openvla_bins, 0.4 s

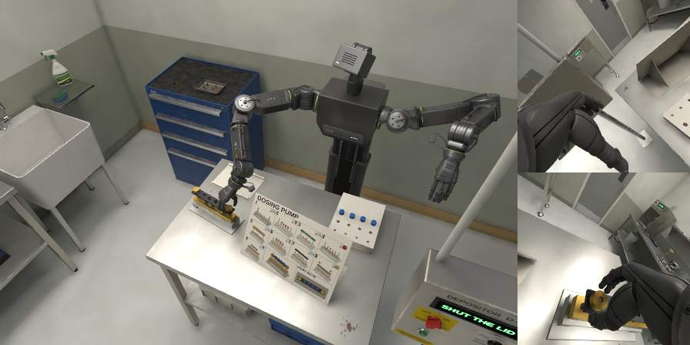R -131 154 1478, 6 68 73, -85 42 -32, 40, tips 12 13 104, 20 66 105, 5 66 105, -8 34 56, -17 32 50. L 603 54 1144, 5 69 72, 50 -65 58, 81, tips 13 10 103, 18 -89 104, 3 -90 105, -11 -90 102, -24 -88 86. Base. Camera 2197, -5 -69 -72

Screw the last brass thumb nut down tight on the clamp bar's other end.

128 128 128 122 54 48 127 128 128 128 128 128 128 128 128 128 128 128 128 128 128 128 128 128 128 128 128 128 255 128 128 128 128 128 128 128 128 128 128 128 128 128 128 128 128 128 128
